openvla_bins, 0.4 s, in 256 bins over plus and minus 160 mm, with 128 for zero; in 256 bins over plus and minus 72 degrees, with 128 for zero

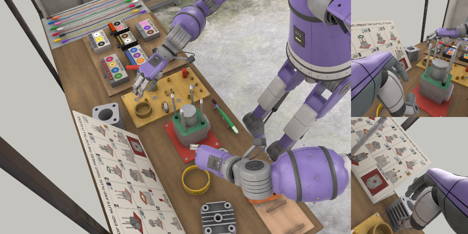R -110 -94 1027, -36 69 63, -58 36 -73, 46, tips 15 17 124, 24 76 125, 6 78 125, -10 40 66. L 101 95 835, 10 -5 99, 98 19 -9, 16, tips 17 -25 107, 17 -69 107, 6 -44 74, -10 -41 66. Base. Camera 891, -11 -59 -80

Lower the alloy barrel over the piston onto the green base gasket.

85 145 129 119 146 150 124 128 126 128 128 129 128 128 128 128 128 129 129 128 128 128 128 128 128 43 128 128 128 128 128 128 128 128 128 128 128 128 128 128 128
